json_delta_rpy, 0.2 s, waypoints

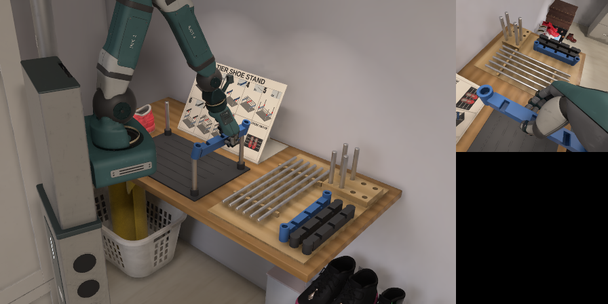R 425 51 179, 17 61 -78, 25 -79 -56, 20, tips 15 30 124, 24 64 125, 7 66 125. Base. Camera -290 -1240 929, 43 76 -48, 88 -48 2

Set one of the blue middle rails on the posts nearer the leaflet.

{"arm": {"position": {"x": -0.4, "y": 1.4, "z": -1.1}, "rotation": {"roll": -0.1, "pitch": 0.0, "yaw": 0.0}, "grip": 0.06, "thumb": {"thumb_x": 2.0, "thumb_y": 21.4, "thumb_z": -7.5}, "index": {"index_x": -1.6, "index_y": -10.8, "index_z": -3.6}, "middle": {"middle_x": -0.6, "middle_y": -9.7, "middle_z": -3.7}}, "base": {"forward": 0.2, "left": 0.0, "turn_left": 0.0}}
